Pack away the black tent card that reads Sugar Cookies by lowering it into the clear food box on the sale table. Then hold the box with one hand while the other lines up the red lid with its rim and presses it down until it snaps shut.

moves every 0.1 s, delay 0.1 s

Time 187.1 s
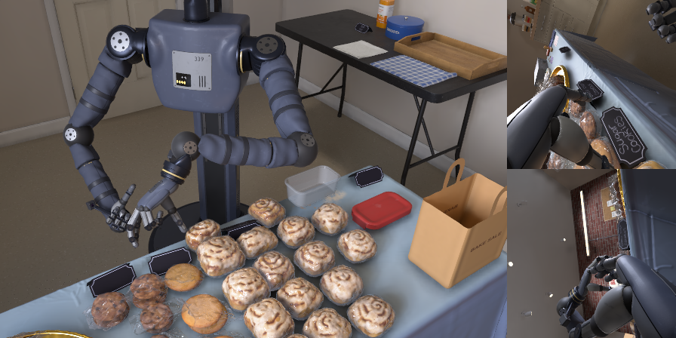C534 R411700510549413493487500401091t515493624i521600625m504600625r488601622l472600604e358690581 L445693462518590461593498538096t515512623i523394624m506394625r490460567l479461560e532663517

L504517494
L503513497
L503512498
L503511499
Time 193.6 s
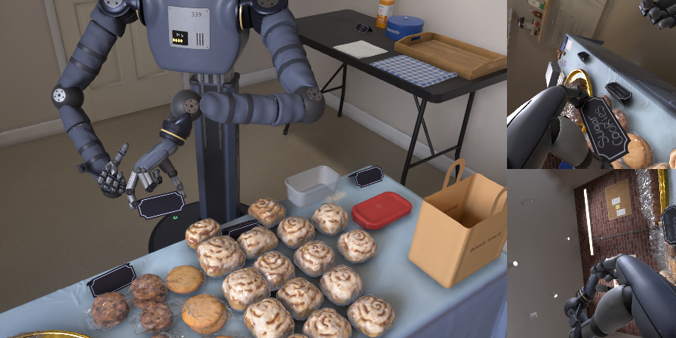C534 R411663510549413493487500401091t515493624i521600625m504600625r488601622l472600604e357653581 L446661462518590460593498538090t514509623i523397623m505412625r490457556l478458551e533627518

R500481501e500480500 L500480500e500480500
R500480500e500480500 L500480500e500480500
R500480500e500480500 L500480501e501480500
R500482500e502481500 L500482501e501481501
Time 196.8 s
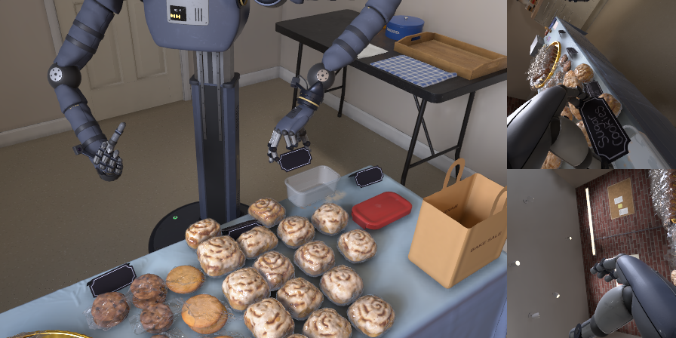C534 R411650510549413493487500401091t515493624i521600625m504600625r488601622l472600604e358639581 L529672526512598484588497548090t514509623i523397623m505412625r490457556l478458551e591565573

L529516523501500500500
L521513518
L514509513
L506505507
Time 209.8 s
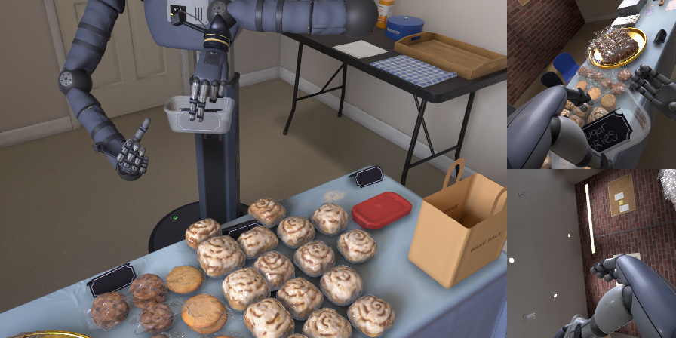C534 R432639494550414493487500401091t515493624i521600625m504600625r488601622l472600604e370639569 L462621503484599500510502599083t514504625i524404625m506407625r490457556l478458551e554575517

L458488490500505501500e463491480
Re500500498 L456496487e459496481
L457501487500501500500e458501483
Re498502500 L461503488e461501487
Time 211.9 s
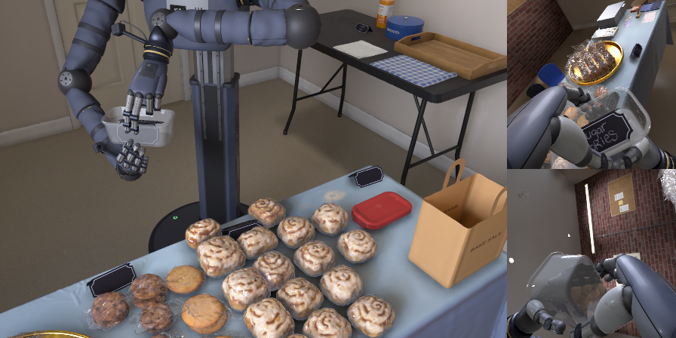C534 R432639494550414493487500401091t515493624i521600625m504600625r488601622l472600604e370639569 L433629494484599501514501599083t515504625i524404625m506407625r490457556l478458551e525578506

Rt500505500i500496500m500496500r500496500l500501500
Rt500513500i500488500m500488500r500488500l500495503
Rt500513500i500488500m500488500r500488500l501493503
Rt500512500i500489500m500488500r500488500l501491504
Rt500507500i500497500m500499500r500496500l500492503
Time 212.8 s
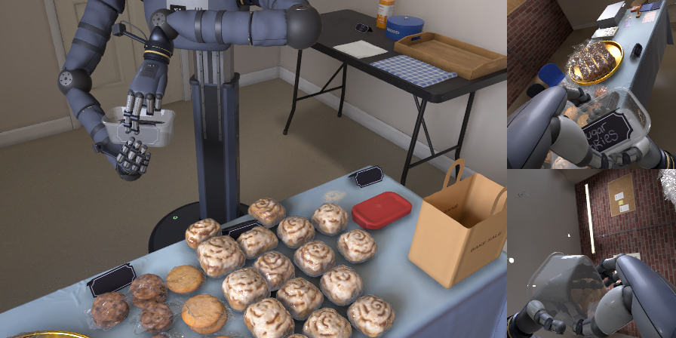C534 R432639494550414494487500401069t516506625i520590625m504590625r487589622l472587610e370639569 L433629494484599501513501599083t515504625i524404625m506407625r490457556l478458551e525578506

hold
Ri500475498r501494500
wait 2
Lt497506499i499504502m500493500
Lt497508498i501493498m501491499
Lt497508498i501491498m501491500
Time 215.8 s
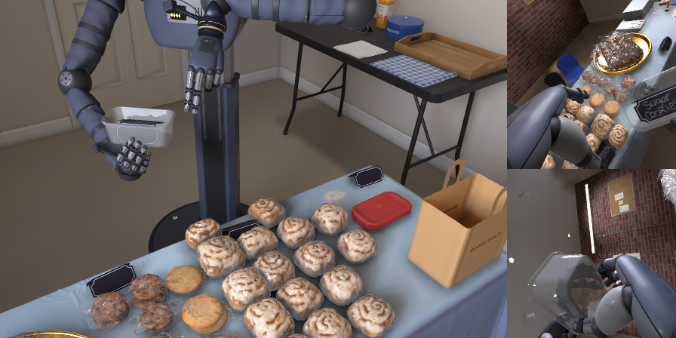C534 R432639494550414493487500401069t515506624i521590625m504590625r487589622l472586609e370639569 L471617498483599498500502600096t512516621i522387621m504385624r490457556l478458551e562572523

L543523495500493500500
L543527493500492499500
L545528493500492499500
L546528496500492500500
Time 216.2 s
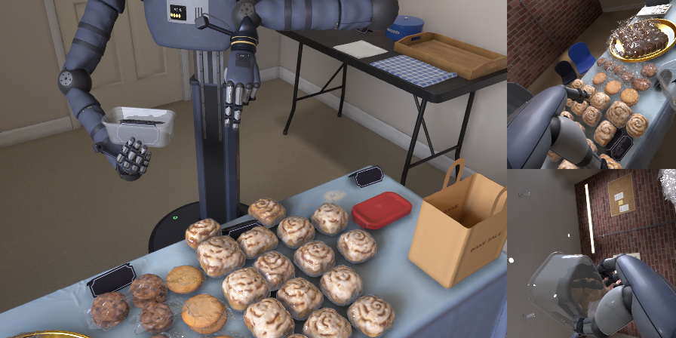C534 R432639494550414493487500401069t515506624i521590625m504590625r487589622l472586609e370639569 L491627496484599497488501599096t512516621i522387621m504385624r490457556l478458551e577577539

L547528501500492500500
L548528505500492500500
L548527509500492500500
L547527514500492500500
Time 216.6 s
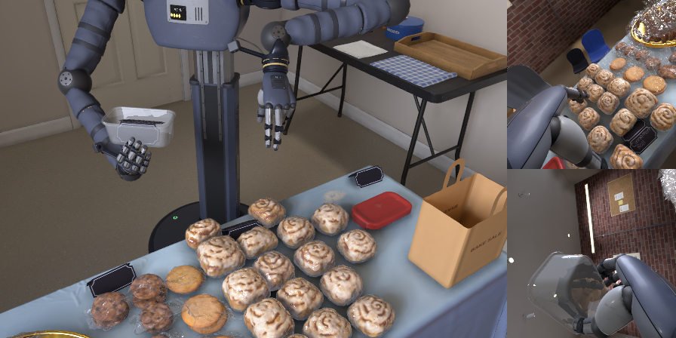C534 R432639494550414493487500401069t515506624i521590625m504590625r487589622l472586609e370639569 L514641497484599495475501597096t512516621i522387621m504385624r490457556l478458551e588578558

L544528518500492500500
L542528518500492500500
L542527515500492500500
L543528510500492500500e505494526
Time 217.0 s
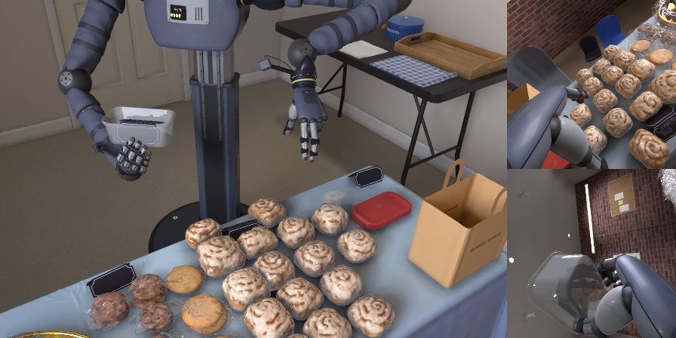C534 R432639494550414494487500401069t515506624i521590625m504590625r487589622l472586609e370639569 L531652504484599494465501594096t512516621i522387621m504385624r490457556l478458551e592574574

L544528506500492500500e504497521
L545527504500492500500
L545527505500492500500
L544528506500492500500
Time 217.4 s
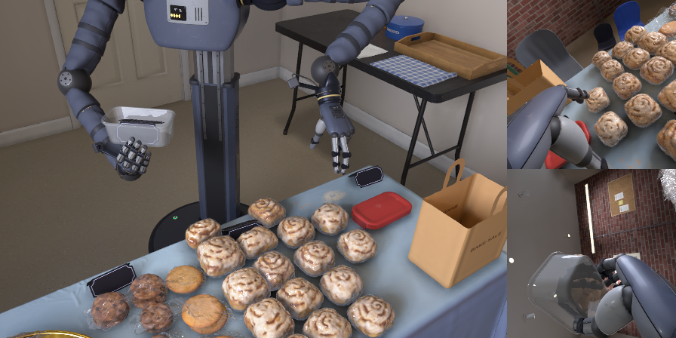C534 R432639494550414493487500401069t515506624i521590625m504590625r487589622l472586609e369639569 L551665507485599492454500589096t512516621i522387621m504385624r490457556l478458551e593572582

L543527505500492500500
L541527504500494499500
L539526504500497499500
L537525504
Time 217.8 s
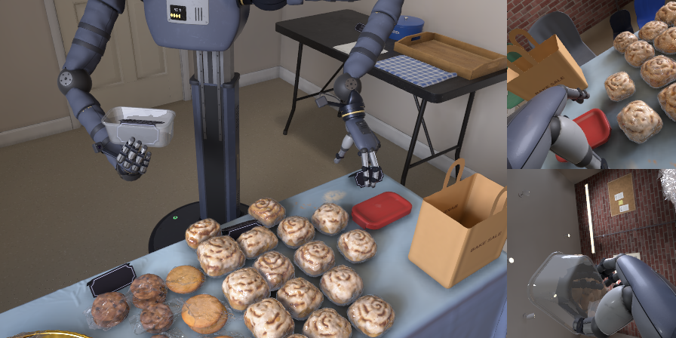C534 R432639494550414493487500401069t515506624i521590625m504590625r487589622l472586609e369639569 L569677509486599491445500584096t512516621i522387621m504385624r490457556l478458551e593572582

L535524504
Rt500544490 L533523504
L531521503
L523516502
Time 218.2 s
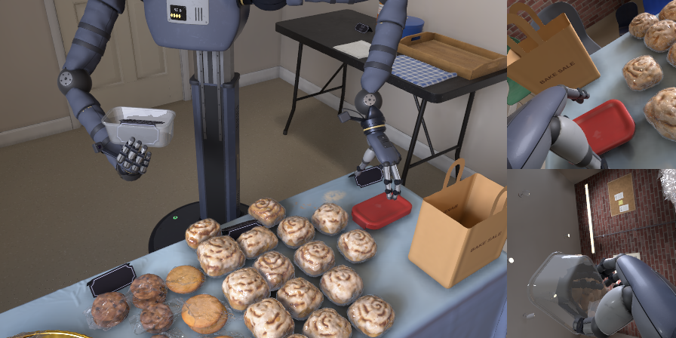C534 R432639494550414493487500401069t515506624i521590625m504590625r487590622l472586609e369639569 L585688511486599491445500584096t512516621i522387621m504385624r490457556l478458551e593575578

L515510502
L507505501e500500494
Le500499496
hold
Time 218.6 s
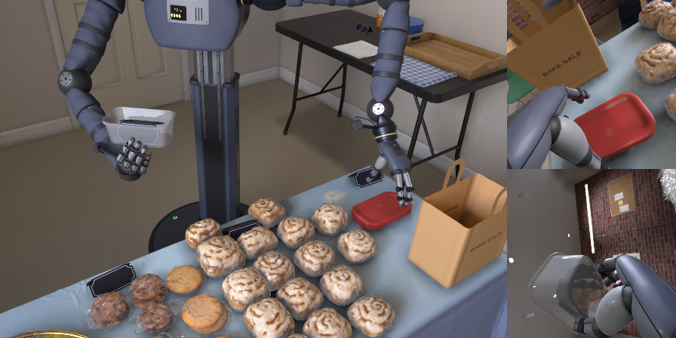C534 R432639494550414493487500401069t514506624i521590625m504590625r487590622l472586609e370639569 L591692511486599491445500584096t512516621i522387621m504385624r490457556l478458551e592576575

Rt502543490
L500500500
L500505498
L500511495500501500500
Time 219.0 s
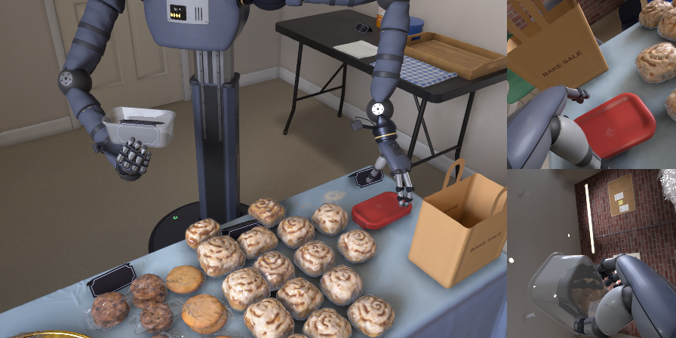C534 R432639494550414493487500401069t514506624i521590625m504590625r487590622l472586609e370639569 L591692511486599490445500583096t512516621i522387621m504385624r490457556l478458551e592576574

L499516491500502500500
Rt503543491 L499520491500502500500
L499519494e493513480
L498515498e495512488
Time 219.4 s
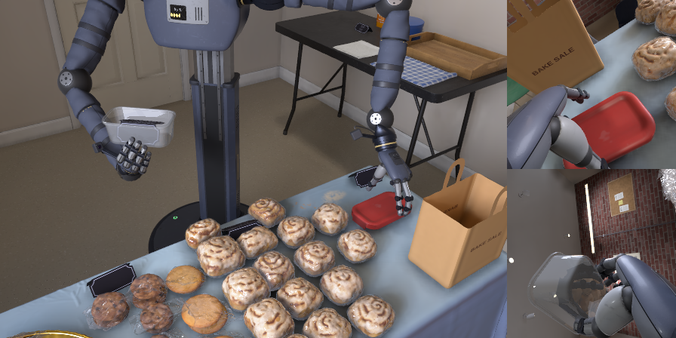C534 R432639494550414493487500401069t514506624i521590625m504590625r487590622l472586609e370639569 L590699508486599491447500585096t512516621i522387621m504385624r490457556l478458551e590581565

L498510500e497509494
L499507500e498506497
Le499503498
hold
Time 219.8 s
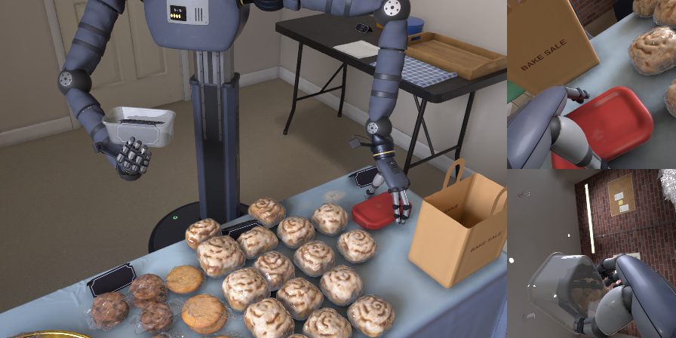C534 R432639494550414493487500401069t515506624i521590625m504590625r487590622l472586609e369639569 L590704507486599491447500585096t512516621i522387621m504385624r490457556l478458551e589584563

hold
hold
Lt503493503i502511504m502512501r500503510l501503509
Lt503485503i502518504m502520501
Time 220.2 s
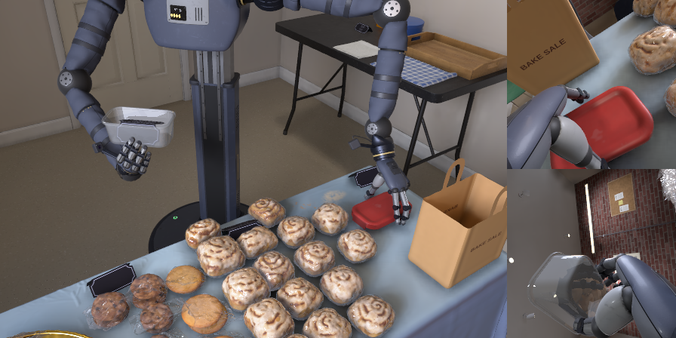C534 R432639494550414493487500401069t515506624i521590625m504590625r487590622l472586609e369639569 L590704507486599491447500585096t512514622i523390623m504389625r490458558l478459553e589584563

Lt503489503i501509503m502510501r500502507l501502506
Lt501482504i499508503m501507501r500500499l500500499
Lt501469504i499513504m500512501r500500497
Rt504544490 Lt500467503i499517504m500515501r500500497l501500497
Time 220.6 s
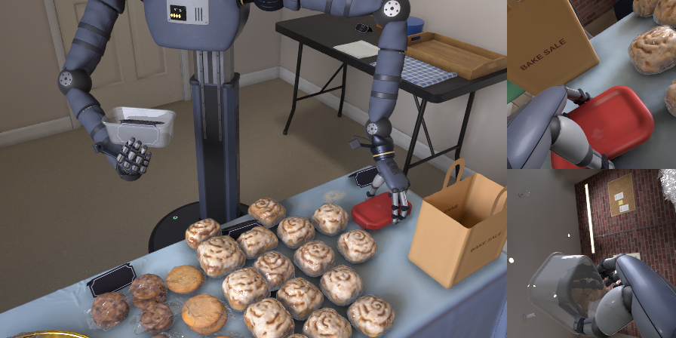C534 R432639494550414493487500401069t515506624i521590625m504590625r487590622l472586609e369639569 L590703507486599491447501585095t515507624i524396625m506398626r490460563l479461557e589584563

Lt500466503i499520504m500517500r500500497l501499498
Lr500500497l501499498
Lr500500497l500500498
Lr500499497l500500498
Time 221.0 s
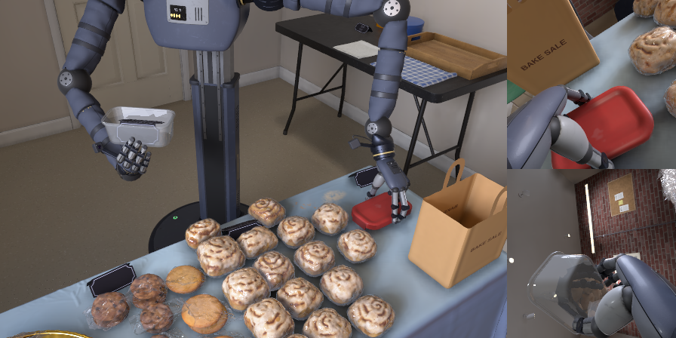C534 R432639494550414493487500401069t516506624i521590625m504590625r487589622l472586609e369639569 L590703507486599491447501585094t515508624i524397625m506399626r490460560l479460554e589584563

hold
Lr500499498l500499498
L499497500
L499492500
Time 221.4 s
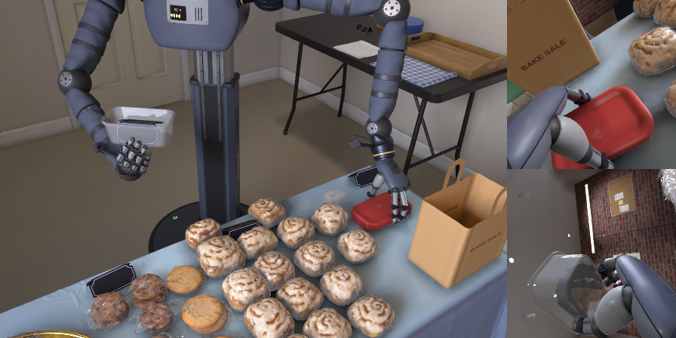C534 R432639494550414493487500401069t516506624i521590625m504590625r487589622l472586609e369639569 L589703507486599491447500585094t514508624i524397625m506399626r491459557l479459552e589583563

L499483500r499499499l500499499
Rt501544491i500474498 L497474500
L491466499
L483463499
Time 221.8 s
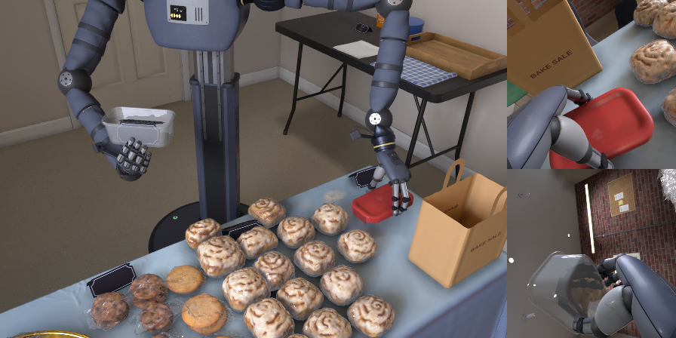C534 R432639494550414493487500401069t516506624i521590625m504590625r487589622l472586609e369639569 L588693507486599491447501585094t514507624i524397625m506399626r490458556l478458551e592577571

L474462498
L468462497500502500500
L463464497500504500500
L460466497500505500500
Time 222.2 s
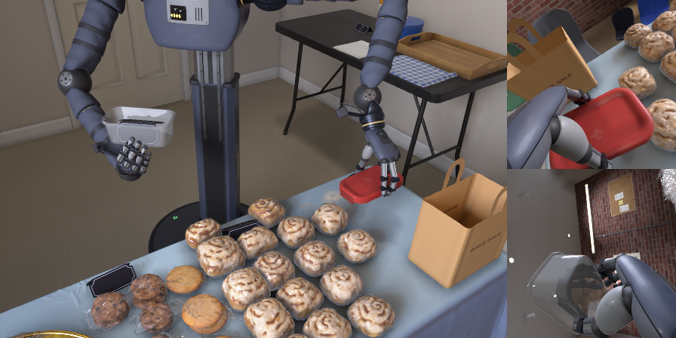C534 R432639494550414493487500401069t515506624i521590625m504590625r487589622l472586609e370639569 L574676506486599491449501586094t514507624i524397625m506399626r490458556l478458551e593570580

L457467496500507501500
L456469496500508501500
L455470496500509500500t503466503r500499499
L455470496500510500500
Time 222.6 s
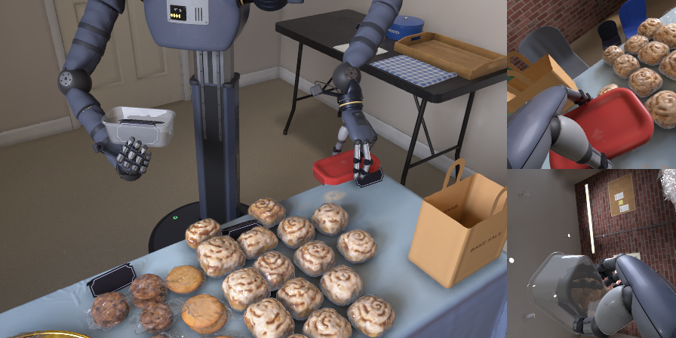C534 R432639494550414493487500401069t515506624i521590625m504590625r487589622l472586609e370639569 L555662504485599492459501591094t514507624i524397625m506399626r490458556l478458551e593567581

L455470496500510500500
L455470496500510500500
L454470495500510500500
L455470495500510500500
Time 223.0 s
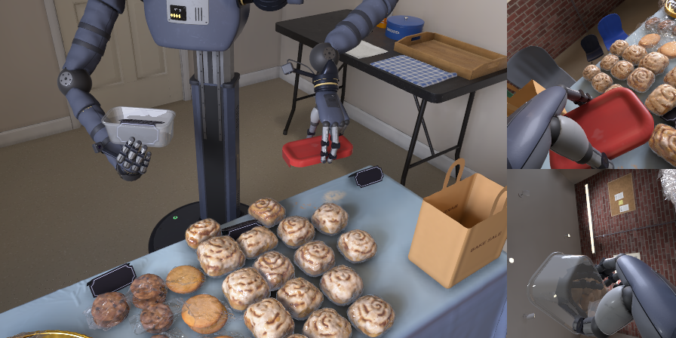C534 R432639494550414493487500401069t515506624i521590625m504590625r487589622l472586609e369639569 L535649502485599495474501596094t515507624i524397625m506399626r490457556l478458551e592569577

L456470491500510501500
L457470488500510501500
L456470488500510500500
L454470489500510500500
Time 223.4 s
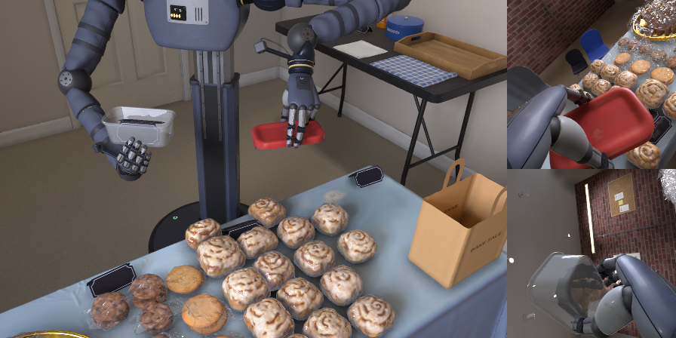C534 R432639494550414493487500401069t515506624i521590625m504590625r487589622l472586609e369639569 L516635498484599497489501599094t515507624i524397625m506399626r490457556l478458551e590576565

L453470493500510500500
L453470497499510500500
L453471502499510500500t501467503
L453472505500509500500
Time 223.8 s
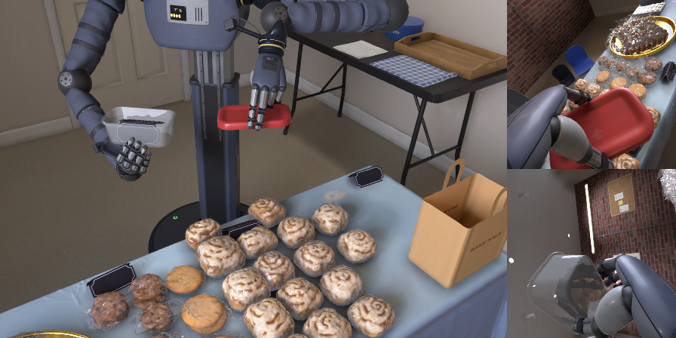C534 R432639494550414493487500401069t515506624i521590625m504590625r487589622l472586609e369639569 L495622496484599499504502600094t515508624i524397625m506399626r490457556l478458551e581583546

L454476504500508500500
L454482500500506500500e462502456
L453490497500504500500
L451495496e456500461
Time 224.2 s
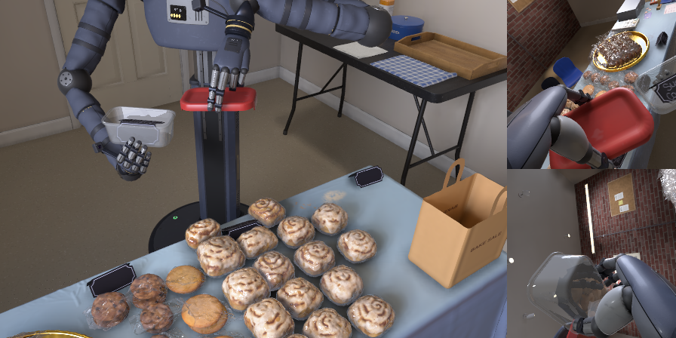C534 R432639494550414493487500401069t515506624i521590625m504590625r487589622l472586609e370639569 L472614496484599501514501599094t515508624i524397625m506399626r490457556l478458551e565585526

L451500496e452500465
L451502496e451501470
L451503497e451502475
L453502496
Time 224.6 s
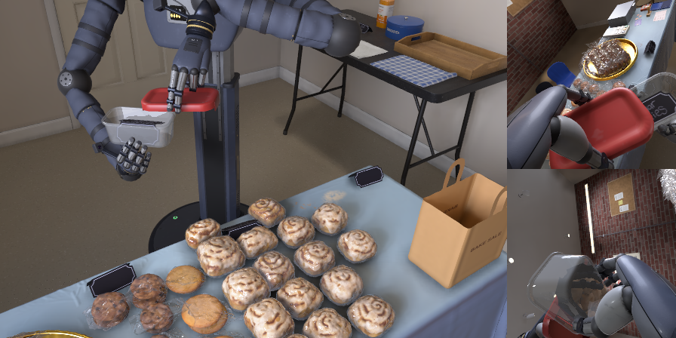C534 R432639494550414493487500401069t515506624i521590625m504590625r487589622l472586609e370639569 L453615494484599501514501599094t515508624i524397625m506399626r490457556l478458551e543585512

L457502497
L464501498
L474501498
L485500499
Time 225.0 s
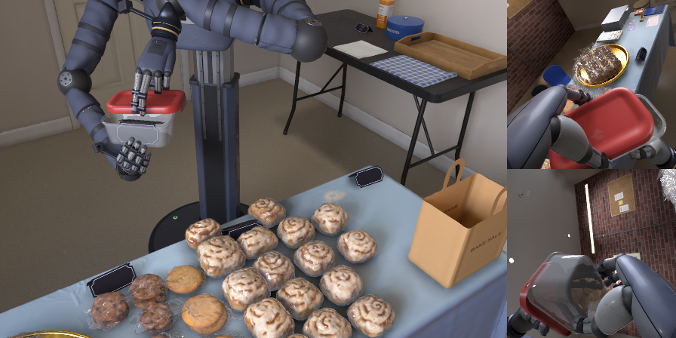C534 R432639494550414493487500401069t515506624i521590625m504590625r487589622l472586609e370639569 L437616493484599501514501599094t515508624i524397625m506399626r490457556l478458551e527586507

L494500500
hold
L500500500
hold
